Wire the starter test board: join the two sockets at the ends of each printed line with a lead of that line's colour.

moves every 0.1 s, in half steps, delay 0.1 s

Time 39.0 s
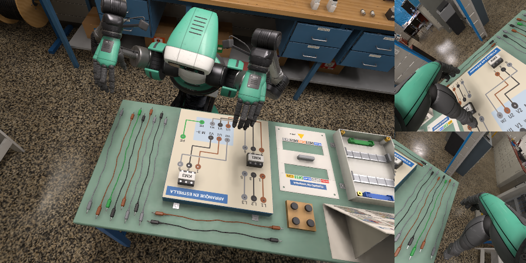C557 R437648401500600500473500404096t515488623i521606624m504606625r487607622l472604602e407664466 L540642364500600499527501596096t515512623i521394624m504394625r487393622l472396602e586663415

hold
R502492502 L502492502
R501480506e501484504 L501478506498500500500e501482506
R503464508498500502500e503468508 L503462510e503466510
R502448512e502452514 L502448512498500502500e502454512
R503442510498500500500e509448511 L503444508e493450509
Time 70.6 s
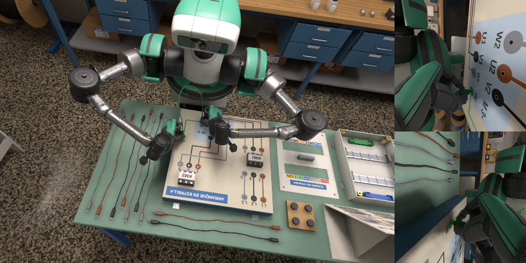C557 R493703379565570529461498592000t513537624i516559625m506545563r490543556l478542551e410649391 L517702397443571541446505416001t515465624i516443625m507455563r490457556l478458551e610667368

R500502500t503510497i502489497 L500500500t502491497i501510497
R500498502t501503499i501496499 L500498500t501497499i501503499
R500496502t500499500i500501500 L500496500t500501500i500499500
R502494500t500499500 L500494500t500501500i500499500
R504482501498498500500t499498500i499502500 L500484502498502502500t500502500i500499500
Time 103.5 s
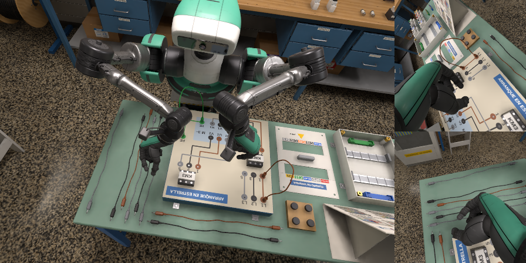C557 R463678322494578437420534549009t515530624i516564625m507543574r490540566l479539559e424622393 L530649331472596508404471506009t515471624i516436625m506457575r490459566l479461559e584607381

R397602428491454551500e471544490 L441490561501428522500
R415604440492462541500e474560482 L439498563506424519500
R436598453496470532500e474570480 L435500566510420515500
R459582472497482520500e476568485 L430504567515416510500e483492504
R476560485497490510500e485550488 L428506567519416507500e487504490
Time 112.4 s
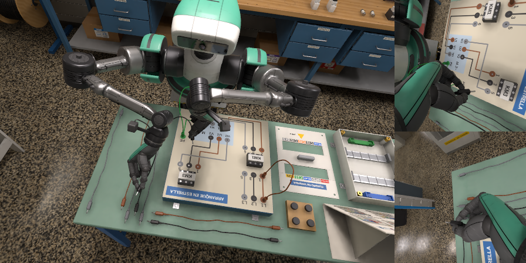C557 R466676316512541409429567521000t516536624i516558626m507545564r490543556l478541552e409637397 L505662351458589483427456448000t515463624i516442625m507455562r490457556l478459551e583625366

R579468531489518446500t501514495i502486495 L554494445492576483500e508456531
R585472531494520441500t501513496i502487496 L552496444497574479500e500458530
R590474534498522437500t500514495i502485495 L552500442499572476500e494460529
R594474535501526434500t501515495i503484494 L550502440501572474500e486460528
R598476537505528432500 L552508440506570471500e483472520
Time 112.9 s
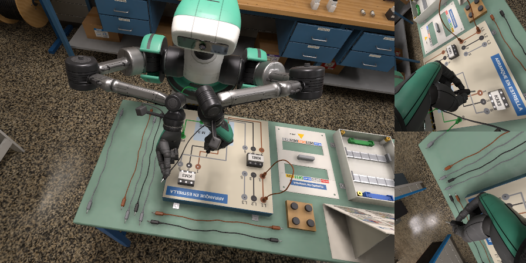C557 R487668324512528405475594524000t515537624i516558626m507545563r490543556l478542551e414637392 L519661337470595504405469506000t515463624i516442625m507455562r490457556l478459551e584614374

R602480538509528431500 L552512440508568467500e483490504
R604482538513528431500 L550518440511566463500e480496497
R604486536517528432500 L550524440515560462500e476496497
R606488538521530434500 L548530444517554462500e477504493
R608494539525530435500 L545536450517548462500e482514485
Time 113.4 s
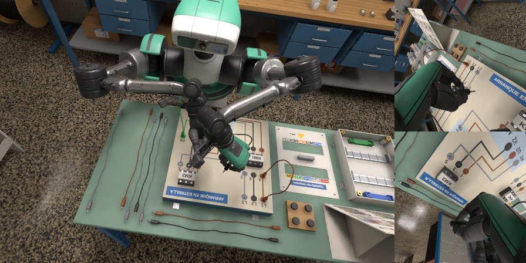C557 R513663333505533406539586532000t515536624i516558626m507545563r490543556l478542551e425638384 L533665322507598521417494556000t515463624i516442625m507455562r490457556l478459551e579613374

R612502539529528435500 L542542455519544464500e484518482
R614512539531528436500 L542544461519538466500t502487496
R616526540535528438500 L540548471518532468500
R614546535536526440500 L539550477518528470500
R612568525538524444500e556562473 L539552483518524472500
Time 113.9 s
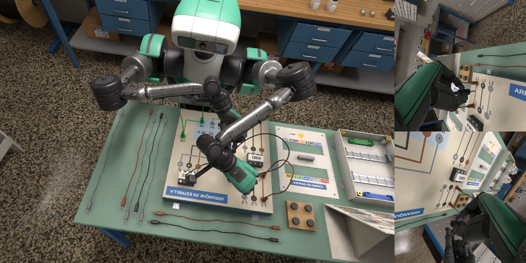C557 R542667344506555417585541533000t515536624i516558626m507545563r490543556l478542551e440646375 L545675312543586528441504581000t516464624i516442625m507455562r490457556l478459551e576618370

R600588505535522450500 L540558489516522474500
R587604485530518458500 L543562494513520478500t501489497i501510497e510526483
R562600474520512470500 L542562500510514483500t501493498i500506498
R536578471510504485500 L536552503t501494499i500505499m500500501
R516552472 L527538508m500500502r500500501l501500501
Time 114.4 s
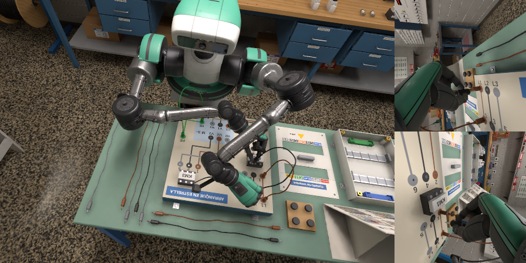C557 R564689343516571432597500523000t515536624i516558626m507545563r490543556l478542551e450664372 L556689310564572528456504589000t516464624i516441625m507455562r490457556l478459551e578623366

R507538479 L521528509500500500500
R504526486t500511497i501488496e504508501 L513520508t500495498
Rt500507498i501492498
Rm500499501r500499501l501499501
R498500500m500499502
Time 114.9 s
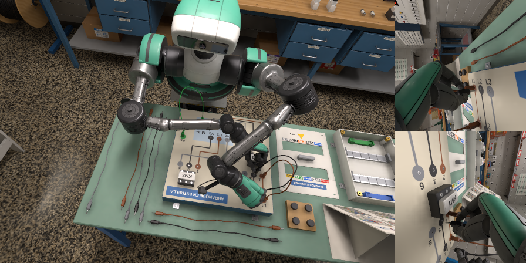C557 R566696339517571432597499524001t515536625i516558626m507545563r490543556l478542551e451667372 L560695311564572528456504590001t516464624i516441626m507455564r490457557l479459552e581624366

Rt501508498i501491497r500499502
hold
R500500500500500498500 L500500500
R500506500503500492500 L500510500496500497500
R500510500506500489500 L498518498495500495500
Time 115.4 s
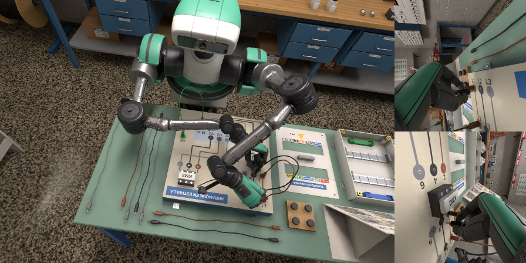C557 R566696338518571432597498524001t515535625i516558626m507544565r490542558l478541552e450668372 L560695311564572528456504590001t516464624i516441626m507455564r490457557l479459552e580625366

R498512500505500491500 L498518498495500495500
R500510500e497526504 L498512498
R500510502e502528502 L500508502
R502508502e504526503 L500508502
R500504500
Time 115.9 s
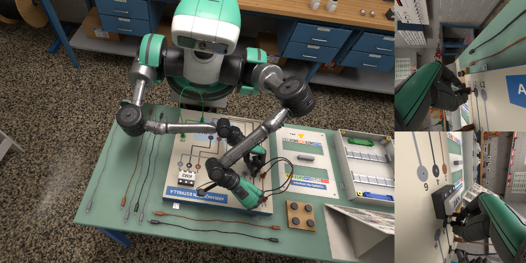C557 R566699339522572434597492524001t515535625i516558626m507544565r490542558l478541552e449674373 L560699311565571526456508589001t516464624i516441626m507455564r490457557l479459552e579627364

hold
hold
hold
R500506502 L500504500
R498508502 L498508502
